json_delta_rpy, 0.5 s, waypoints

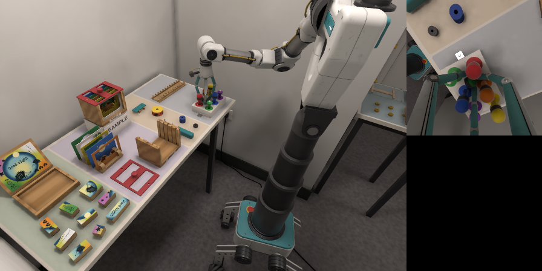R 450 -356 859, -2 1 -100, 28 -96 -1, 29, tips 0 -27 201, 9 6 200, -22 13 201. Base. Camera 216 709 1595, 16 -72 -68, -97 -25 4

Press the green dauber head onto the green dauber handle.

{"arm": {"position": {"x": -0.1, "y": 0.0, "z": 0.0}, "grip": 0.05, "thumb": {"thumb_x": 0.0, "thumb_y": 14.7, "thumb_z": -1.5}, "index": {"index_x": -3.0, "index_y": -2.4, "index_z": -0.8}, "middle": {"middle_x": 12.1, "middle_y": -7.3, "middle_z": -1.2}}, "base": {"forward": 0.0, "left": 0.1, "turn_left": 0.0}}
